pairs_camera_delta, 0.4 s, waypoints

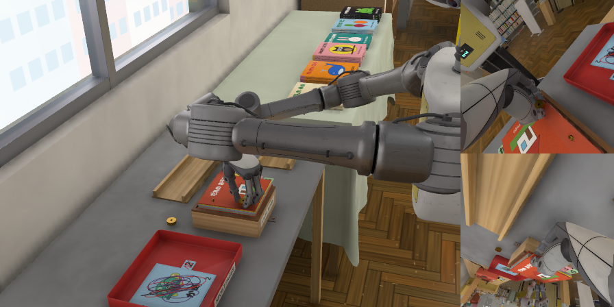R -12 49 1499, -34 44 -83, 18 90 40, 0, tips 18 44 132, 18 57 133, 7 48 68, -11 46 60. L 31 113 1334, 6 87 48, -76 -27 59, 16, tips 16 -34 134, 26 -67 135, 7 -67 134, -11 -45 61. Base. Camera 816, -5 -88 -47

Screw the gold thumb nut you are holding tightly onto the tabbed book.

R: position x=+0 y=+0 z=+0 rotation rx=+0.0 ry=+0.0 rz=+0.0 thumb thumb_x=+6 thumb_y=+32 thumb_z=-18 index index_x=+5 index_y=-25 index_z=-13 middle middle_x=+0 middle_y=-1 middle_z=+0 ring ring_x=+0 ring_y=-1 ring_z=+1 | L: position x=+1 y=+0 z=-1 rotation rx=+2.7 ry=+50.5 rz=+27.7 grip=-15 thumb thumb_x=+1 thumb_y=-16 thumb_z=-5 index index_x=-1 index_y=+8 index_z=-3 middle middle_x=+0 middle_y=+5 middle_z=-2 ring ring_x=+0 ring_y=-2 ring_z=+0 | base forward=+0 left=+0 turn_left=+0.0
